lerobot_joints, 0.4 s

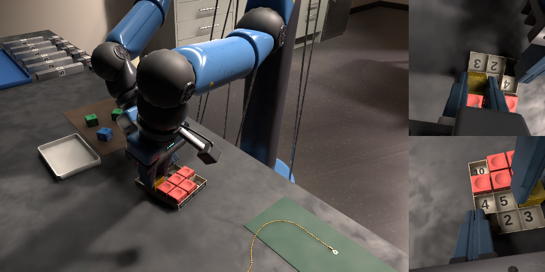R joints -37 42 36 40 -66 102, 508 271 24, -14 63 -77, 98 22 0, 0. L joints 19 29 70 18 -107 -92, 571 314 42, -3 -33 -95, -97 -20 10, 24. Torso joints 673. Camera 789 715 418, -54 -64 -55, -77 64 0
{"right_j1.pos": -37.1, "right_j2.pos": 42.4, "right_j3.pos": 36.2, "right_j4.pos": 39.9, "right_j5.pos": -65.6, "right_j6.pos": 101.8, "right_grip.pos": 0, "left_j1.pos": 19.0, "left_j2.pos": 28.9, "left_j3.pos": 70.5, "left_j4.pos": 18.1, "left_j5.pos": -106.7, "left_j6.pos": -92.1, "left_grip.pos": 26, "t1.pos": 673.3}

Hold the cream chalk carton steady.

{"right_j1.pos": -37.1, "right_j2.pos": 42.5, "right_j3.pos": 36.0, "right_j4.pos": 39.9, "right_j5.pos": -65.4, "right_j6.pos": 101.8, "right_grip.pos": 0, "left_j1.pos": 17.9, "left_j2.pos": 26.6, "left_j3.pos": 74.2, "left_j4.pos": 15.4, "left_j5.pos": -104.8, "left_j6.pos": -91.6, "left_grip.pos": 20, "t1.pos": 673.2}
